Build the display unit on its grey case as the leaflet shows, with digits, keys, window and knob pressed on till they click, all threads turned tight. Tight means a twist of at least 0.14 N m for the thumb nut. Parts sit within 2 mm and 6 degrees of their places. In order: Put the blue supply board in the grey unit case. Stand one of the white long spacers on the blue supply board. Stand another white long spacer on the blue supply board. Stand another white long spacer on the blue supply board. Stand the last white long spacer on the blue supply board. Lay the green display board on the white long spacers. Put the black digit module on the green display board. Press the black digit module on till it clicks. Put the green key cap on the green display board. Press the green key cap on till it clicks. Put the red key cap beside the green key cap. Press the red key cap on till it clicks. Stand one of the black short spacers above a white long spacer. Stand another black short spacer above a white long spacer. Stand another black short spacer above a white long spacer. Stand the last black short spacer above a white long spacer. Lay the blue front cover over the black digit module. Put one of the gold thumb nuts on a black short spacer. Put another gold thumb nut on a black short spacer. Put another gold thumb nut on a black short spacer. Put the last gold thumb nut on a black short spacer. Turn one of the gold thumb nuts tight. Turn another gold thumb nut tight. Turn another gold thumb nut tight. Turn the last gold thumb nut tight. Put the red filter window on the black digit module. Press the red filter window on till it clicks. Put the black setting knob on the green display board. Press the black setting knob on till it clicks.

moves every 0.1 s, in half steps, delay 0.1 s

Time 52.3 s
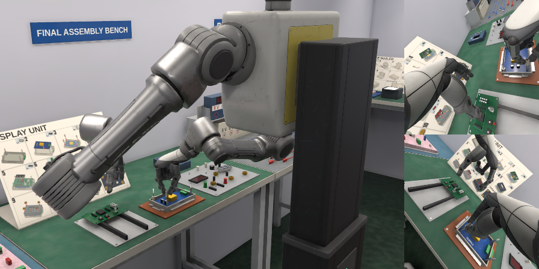C517 R471636551495600502407495536000t517540634i517561635m507548568r489546560e564609593 L430628549500600500499500400087t510501634i526398635m507398636r489457571e434582437

R502510498t499507498
R502510498t499507498
R504510501t499508498
R504510501t499508498
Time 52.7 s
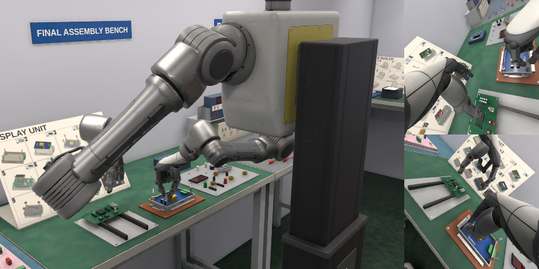C517 R471638550495600502407495536000t517540634i517561635m507548568r489546560e565609593 L430628549500600500499500400087t510501634i526398635m507398636r489457571e434582437

R502510500t499508498
R502508500t499508497
R502508500t499508497e499498506
R502510500t499508497e499498506
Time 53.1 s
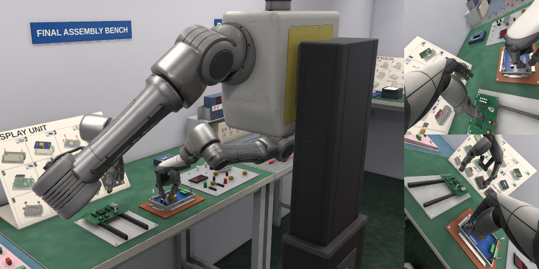C517 R471641551495600502407495536000t517540634i517561635m507548568r489546560e566609593 L430628549500600500499500400087t510501634i526398635m507398636r489457571e434582437

R502510500t499507498
R504510499t499507498
R504510499t498508498
R502510500t499508497
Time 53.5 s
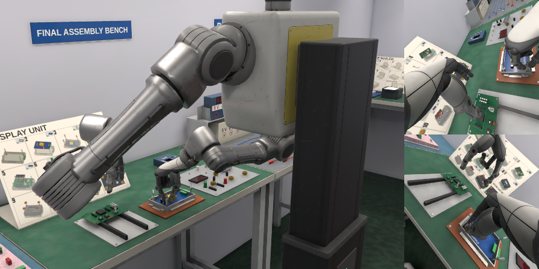C517 R471643551495600502407495536000t517540634i517561635m507548568r489546560e566610593 L430628549500600500499500400087t510501634i526398635m507398636r489457571e434582437

R502506500t498508497
R502502500t498508497
Rt498507498
Rt498507498
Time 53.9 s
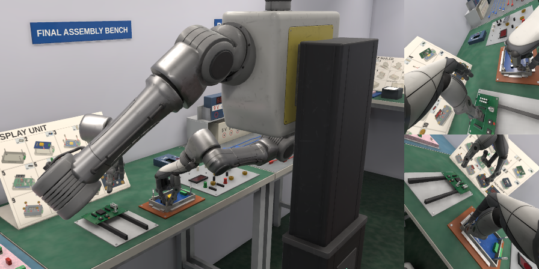C517 R471644551495600502407495536000t517540634i517561635m507548568r489546560e567610593 L430628549500600500499500400087t510501634i526398635m507398636r489457571e434582437

Rt498508498
Rt499504499i500497499
Rt500500499i500501500
Rt500499500
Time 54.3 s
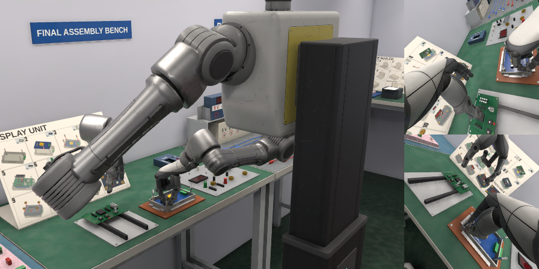C517 R471644551495600502407495536000t517540634i517561635m507548568r489546560e567610593 L430628549500600500499500400087t510501634i526398635m507398636r489457571e434582437

hold
Rt500499500i500501500
Rt500499500
R504490501t500498500i500503500
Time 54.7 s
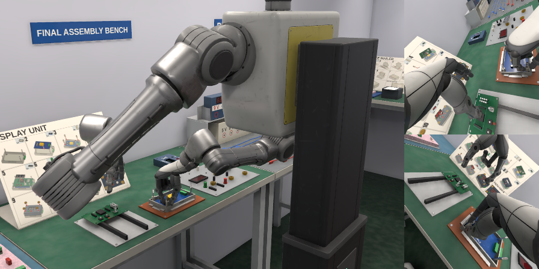C517 R471644551495600502407495536001t516538634i517563635m507548568r489546560e567610593 L430628549500600500499500400087t510501634i526398635m507398636r489457571e434582437

R504474501t499497500i499503500m500500502r500499502
R502458500i499503500r500499505
R502446502t499498500m499499507r500497507e481494507
R506448515i500501500m499499505r500498507e487490518
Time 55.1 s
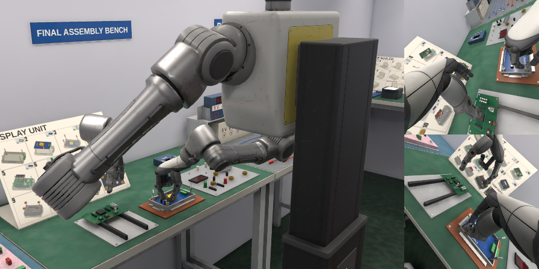C517 R471640551495600502407495536006t516535634i517566635m507548569r489545562e566609593 L430628549500600500499500400087t510501634i526398635m507398636r489457571e434582437

R513462535t500499500i500501500m499499508r500499506e503486531
R519478566m500500506
R527490596m500500505
R533496619e568462580
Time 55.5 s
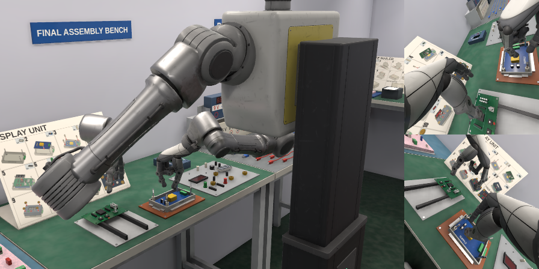C517 R473632558495600502407495536007t516534634i517568635m507547578r489543570e567607599 L430628549500600500499500400087t510501634i526398635m507398636r489457571e434582437

R536500628e575452585
R537504634e578444582
R537506634e581440576
R537508634e576436567
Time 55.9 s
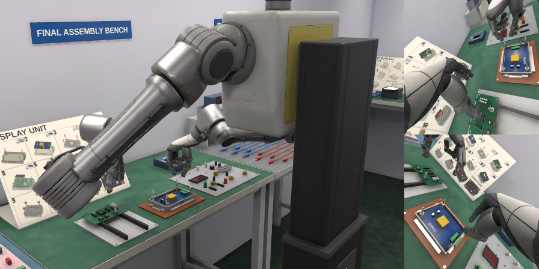C517 R480632587495600502407495536007t516534634i517568635m507547580r489544571e586594619 L430628549500600500499500400087t510501634i526398635m507398636r489457571e434582437

R537510634e571434558
R537512632e566432552
R537512632
R534514625
